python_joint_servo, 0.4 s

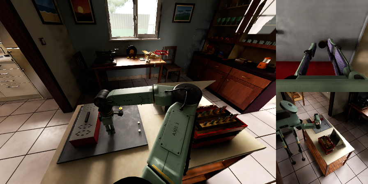R joints 46 107 -92 124 -77 79 163, 608 111 41, 0 0 -100, -100 -6 0, 35. Torso joints 616. Base. Camera 243 -12 573, 81 -11 -58, -13 -99 0
arm.servo_j([0.810, 1.862, -1.604, 2.167, -1.346, 1.382, 2.840])
arm.gripper.move(0.035)
torso.move(0.616)
base.move(0.000, 0.000, 0.000)

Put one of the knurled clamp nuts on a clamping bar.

arm.servo_j([0.804, 1.850, -1.631, 2.173, -1.373, 1.364, 2.849])
